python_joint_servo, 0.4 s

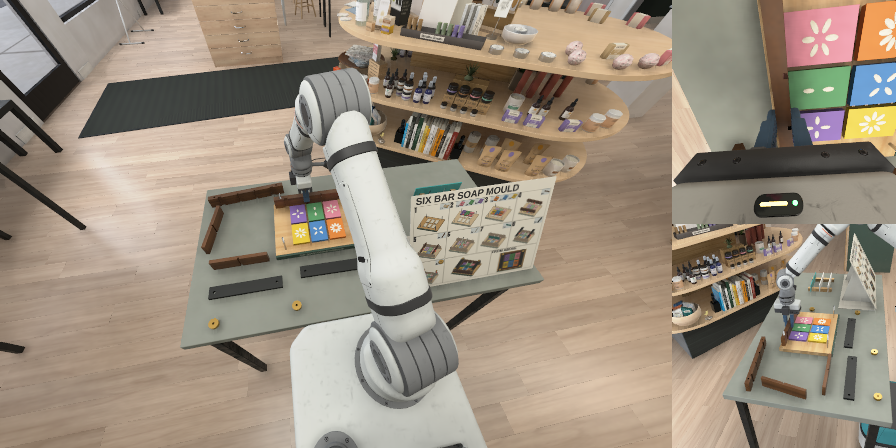R joints -13 47 91 -1 42 103, 639 131 884, 0 -1 -100, -100 0 0, 18. Torso joints 540. Base. Camera -4 137 1563, 59 -11 -80, -18 -98 0
arm.servo_j([-0.225, 0.819, 1.587, -0.010, 0.739, 1.802])
arm.gripper.move(0.018)
torso.move(0.540)
base.move(0.000, 0.000, 0.000)

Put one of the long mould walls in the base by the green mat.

arm.servo_j([-0.226, 0.836, 1.587, -0.011, 0.722, 1.803])
arm.gripper.move(0.000)
